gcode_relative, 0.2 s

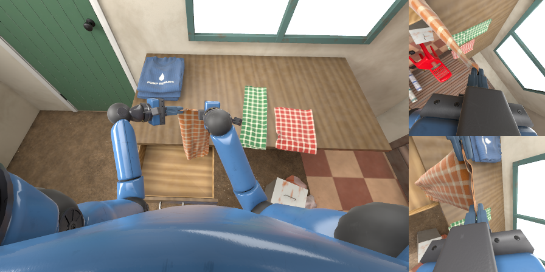R 526 7 1129, 70 15 -70, 71 0 71, 7. L 527 124 1125, 44 -78 -44, 71 0 71, 3. Base. Camera 95 3 1714, 47 2 -88, 4 -100 0

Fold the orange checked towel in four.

T1 G91 G1 X21.7 Y0.6 Z-9.7 A0.0 B0.0 C0.0 S7.4
T2 G91 G1 X21.5 Y-0.3 Z-9.3 A0.0 B0.0 C0.0 S4.4
